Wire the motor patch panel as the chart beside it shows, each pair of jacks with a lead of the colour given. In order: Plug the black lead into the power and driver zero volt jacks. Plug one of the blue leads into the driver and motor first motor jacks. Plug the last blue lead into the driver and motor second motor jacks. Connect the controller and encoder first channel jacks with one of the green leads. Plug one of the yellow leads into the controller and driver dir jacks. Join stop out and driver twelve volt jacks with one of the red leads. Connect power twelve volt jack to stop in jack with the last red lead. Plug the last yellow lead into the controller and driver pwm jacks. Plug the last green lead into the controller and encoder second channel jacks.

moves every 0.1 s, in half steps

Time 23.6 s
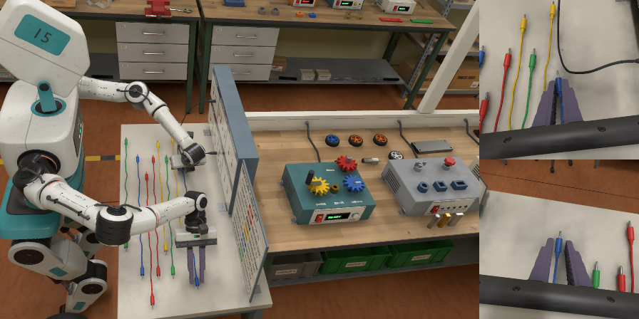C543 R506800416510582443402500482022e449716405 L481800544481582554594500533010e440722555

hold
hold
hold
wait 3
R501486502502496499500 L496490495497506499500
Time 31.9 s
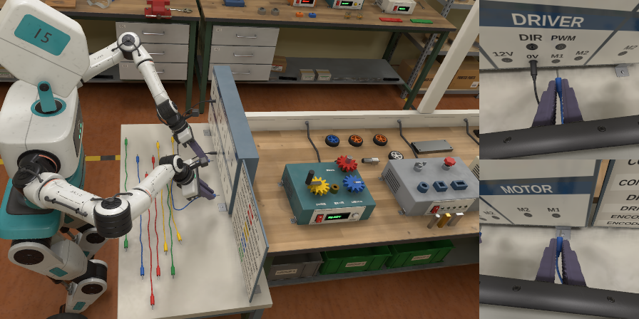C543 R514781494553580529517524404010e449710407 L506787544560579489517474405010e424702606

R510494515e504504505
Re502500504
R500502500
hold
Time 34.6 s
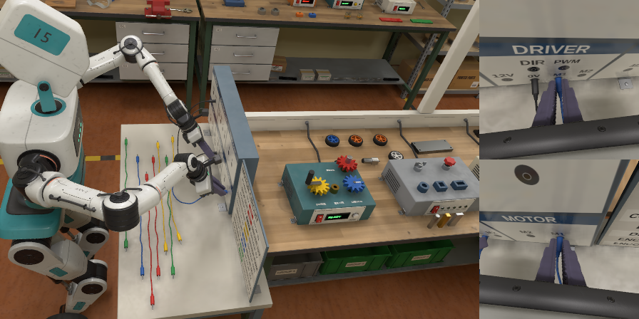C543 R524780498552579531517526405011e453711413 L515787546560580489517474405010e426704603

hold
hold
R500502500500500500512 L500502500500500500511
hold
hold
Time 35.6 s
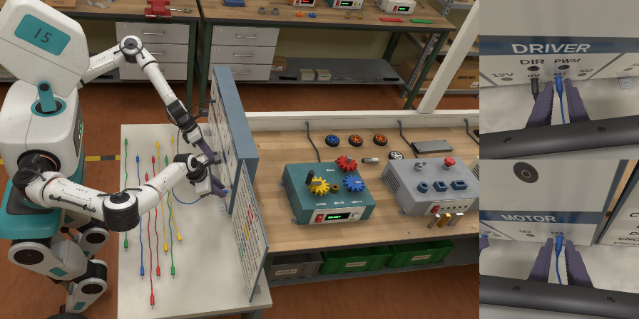C543 R524780498552579531517526405023e452711413 L515787546560579489517474405021e426704603

R488482493500502500500 L484482503502498499500
R468468485500506500500 L464470504502494499500
R449458474498512501500 L445458505501486502500
R434454466496522502500 L428452507502478504500
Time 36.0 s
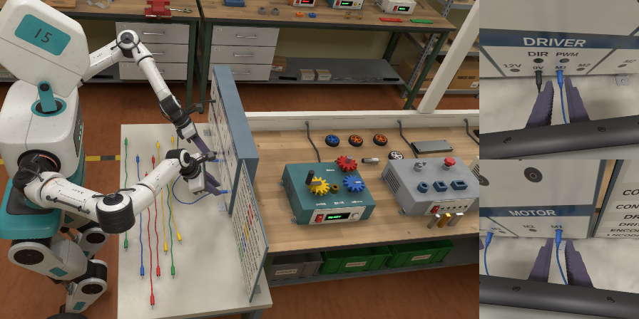C543 R517774495554579528513525404023e449708409 L507780547560579493522475406021e422699606

R430456461495530503500 L421456507503470505500
R433464455495534504500 L421464507504466507500e480450483
R440478447494534505500 L426476508504464507500e489454472
R448494439494534505500 L434490506505464506500
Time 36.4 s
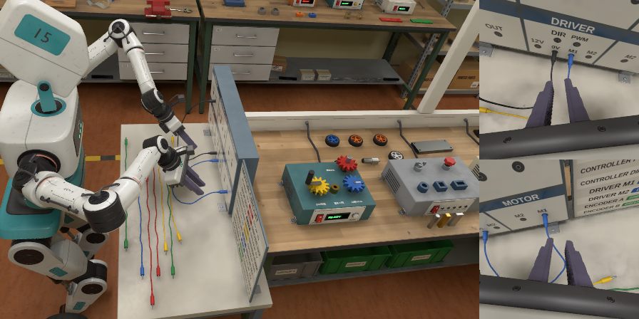C543 R502766485557581512489522403023e444702405 L490772549557581509546478414021e418688603

R454506433494536505500e484484490 L440500505504464507500
R458512429494536505500e486490489 L442506504504464507500
R458512429494536505500e488494488 L444506503504464507500
R458512429494536505500e488496488 L444506503504464507500
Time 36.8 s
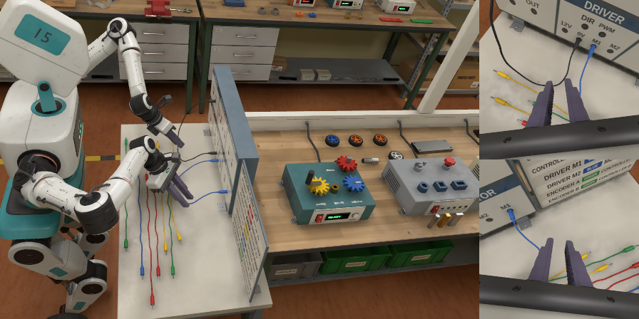C543 R492767470555583493463518409023e441700401 L477772550549583526568482429021e419684596

R458512429494536505500e488498488 L442506504505464506500
R457512430494536505500 L444504503505464506500
R457512430493536504500 L443504501504464507500
R458512432493534504500 L441504502504464507500
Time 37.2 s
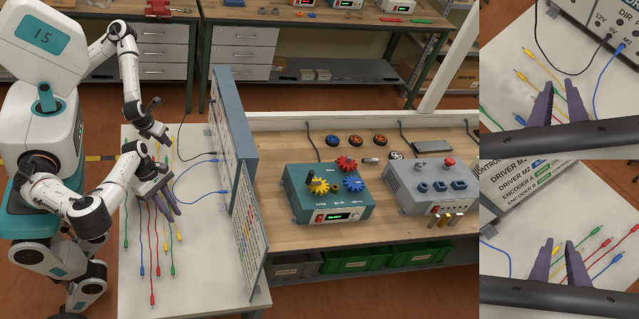C543 R483770454548584476439513422023e438700398 L464773550536584540586487450021e421682587

R458512432494534505500 L442504504504466507500
R455512431494536505500 L443504501504466507500e505494469
R455510431493536504500 L442506500504464507500
R456510433494534505500 L440506500504464507500
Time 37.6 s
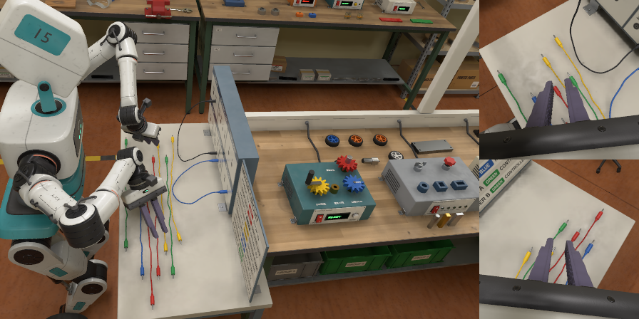C543 R473772439537584460420507441023e434702393 L451774551519584550597493475021e422681581

R457512434494534505500e480510478 L442506500504464507500
R458518438493536504500 L446510500505464506500
R464528449495534503500 L453522501504466505500
R473542464495532504500 L465540502503468505500
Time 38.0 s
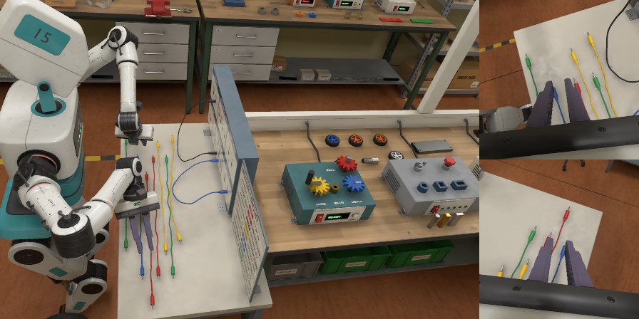C543 R463777425523583449407503464023e430706388 L439777551502583556600497502021e424682576

R483548479495528504500 L478548500503470505500
R494542492495520503500 L491542500502478504500
R497530499496512502500 L497530499501488502500
R498514501500506500500 L500514500
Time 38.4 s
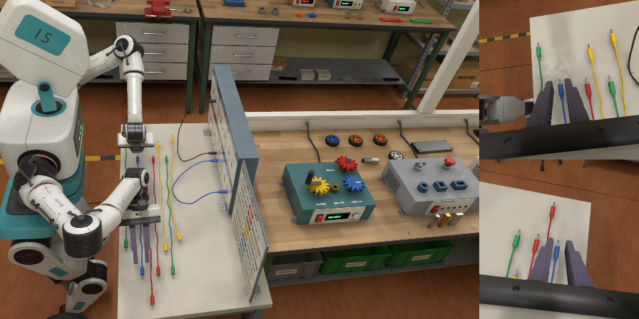C543 R461786423512582444402500479023e435709391 L436786551489582556598500519021e429688574

L500504500
hold
hold
hold
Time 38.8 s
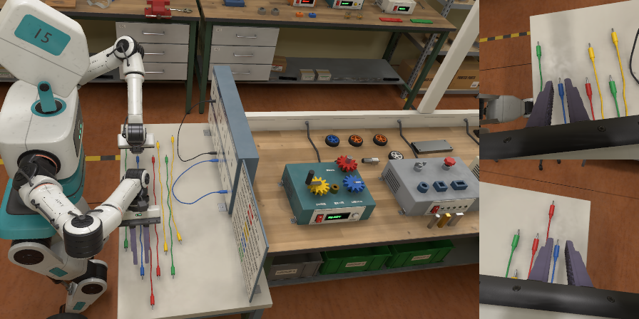C543 R461786423512582444402500480023e435709391 L436787551489582556598499519021e429689574

R501522502 L500522500
R499546503 L501544502e514520487
R499558503 L501556502e518530482
R502556504 L500558500500502500500e518530487
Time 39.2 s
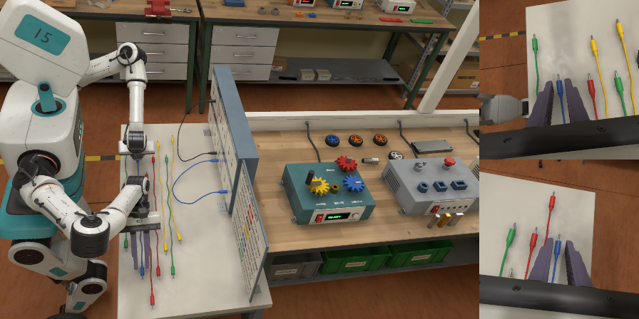C543 R461796423511582444402500480023e438712393 L436796551489582557598500519021e432693571

R501538502 L500540500e513522489
R501518502 L502518499e505510497
R498506501 L500506500e500502500
R500502500
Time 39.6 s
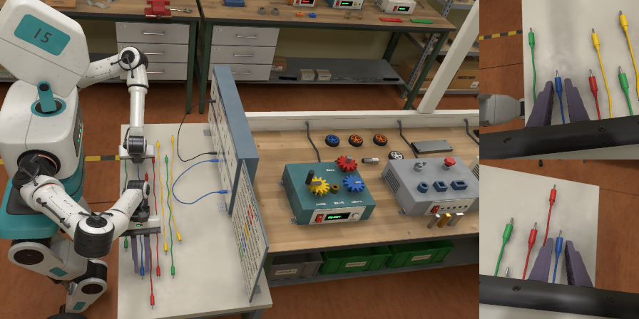C543 R461800423512582444402500480022e440714394 L437800551490582557598499518021e434696570

R500502500
R500502500500500500478 L500504500498500501478
hold
hold
hold
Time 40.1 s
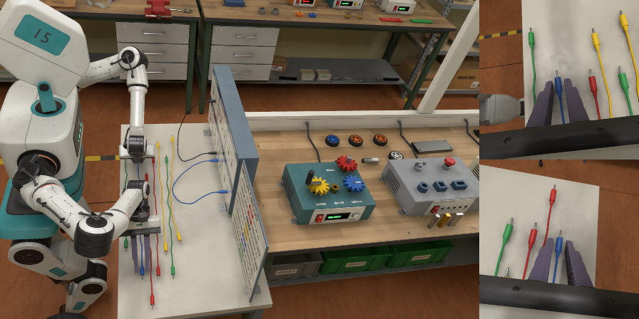C543 R461800423512582444402500480017e440714394 L437800551490582556598499518012e433696570

L498504501
hold
hold
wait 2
R502486504502494499500e494488496 L502488499499506498500
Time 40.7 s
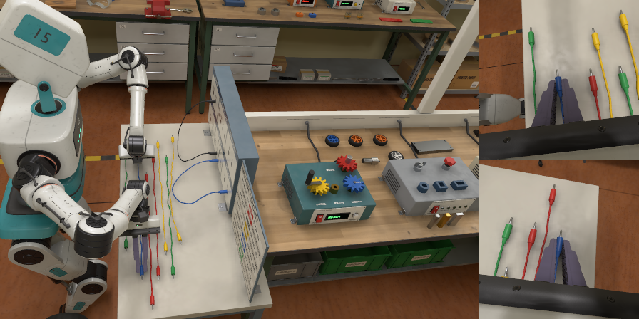C543 R461800424512582444402500479011e440714394 L437800551490582556598500518011e433696570

R504466507502488499500 L505468496498512496500
R506446517504480498500 L512448492495520494500
R512438530504472498500 L521440488494528492500
R524446548503468496500 L535452485493532490500
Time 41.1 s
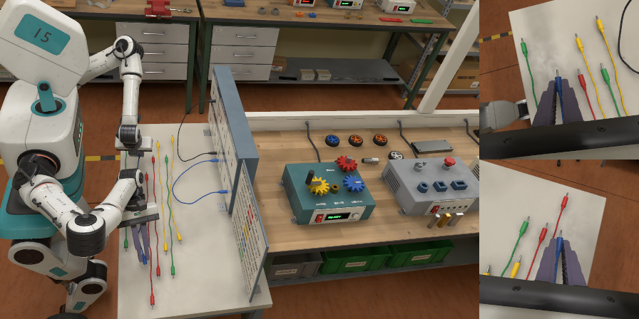C543 R463788429523583449407503462011e436709392 L440789549505585553600494500011e429688573

R534464566505466496500 L547472486493534490500
R540478576505464497500e522472536 L556488486495536489500
R544484581507464496500 L559494484494536487500
R542486582507464496500 L559496484492536488500
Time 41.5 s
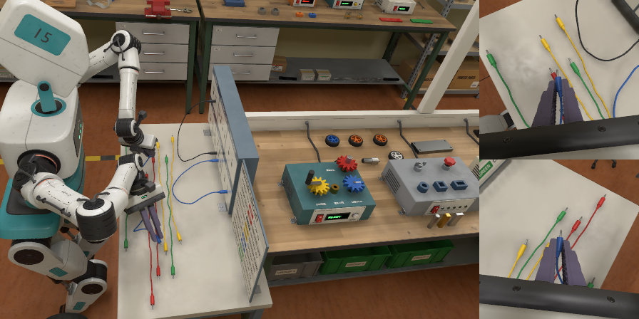C543 R472783446538584461421507439011e441703400 L453786545525586545595486474011e426685576

R542486582507464496500 L557496485492536488500
R543486583507464496500 L557496485492534488500
R543484583506464495500 L558496483492534488500e491496527
R541484583506464495500 L556496483492536488500e490498529
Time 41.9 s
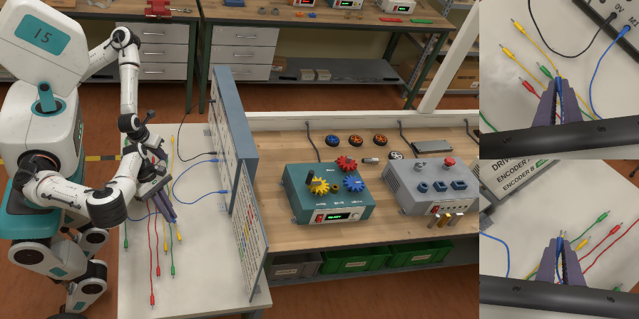C543 R482780464549584477441512420011e446701407 L466785542543585530583476450011e425684581

R539486583507464496500 L556494483492536488500e493502535
R541484584507464496500 L556494482492536488500e493506537
R541486583506464495500 L556496482492534488500e493510539
R539486583506464495500 L556496482492534488500e493514541
